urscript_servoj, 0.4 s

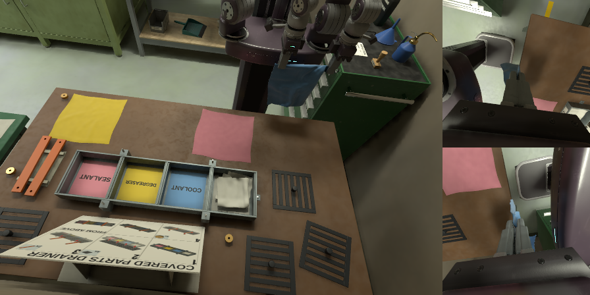R joints -49 -6 21 124 0 40 -40, 233 12 265, 1 0 -100, -100 0 -1, 7. L joints 6 -19 17 145 0 37 -95, 227 206 263, 0 0 -100, 100 1 0, 3. Torso joints 807. Base. Camera 991 -205 812, -53 2 -85, -9 99 8
servoj([-0.8613, -0.0967, 0.3729, 2.1595, -0.0036, 0.7000, -0.7058]) # right
rq_move(236) # right
servoj([0.0995, -0.3302, 0.2884, 2.5306, -0.0030, 0.6537, -1.6623]) # left
rq_move(247) # left
set_torso([0.807])
set_base([0.000, 0.000, 0.0000])

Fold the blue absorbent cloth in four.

rq_move(242) # right
rq_move(250) # left
